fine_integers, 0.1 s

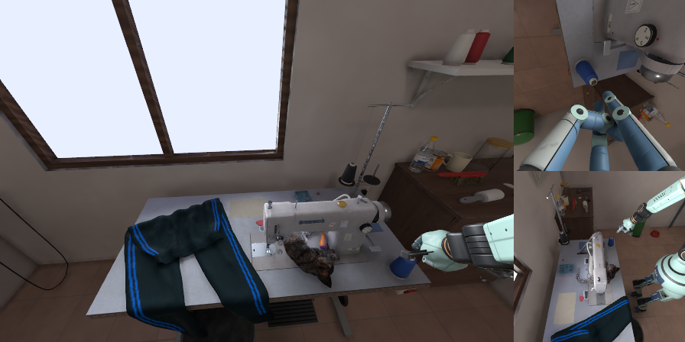R 333 -303 235, 46 -27 -85, 73 -44 53, 22, tips 0 28 103, 8 10 155, -14 8 156. Base. Camera 61 203 754, 80 -6 -59, -8 -100 0
33275,-30261,23525,22915,12991,3766,2193,0,2816,10270,791,1017,15458,-1392,760,15566,0,0,0

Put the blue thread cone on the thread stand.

33213,-31740,21492,23028,11853,3783,2264,0,2813,10170,882,978,15498,-1416,779,15583,-1,-5,-2
